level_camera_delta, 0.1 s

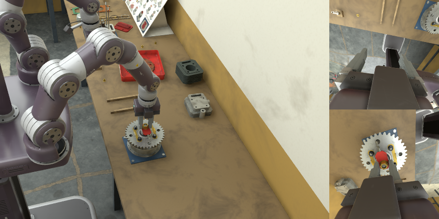R 13 1060 1014, -1 100 0, -98 -1 -22, 28. L -214 888 1225, 0 100 1, 32 1 -95, 94. Base. Camera 1199, 6 69 72, 100 -9 0

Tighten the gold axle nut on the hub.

R500500500501443500500 L500500500 B500500500
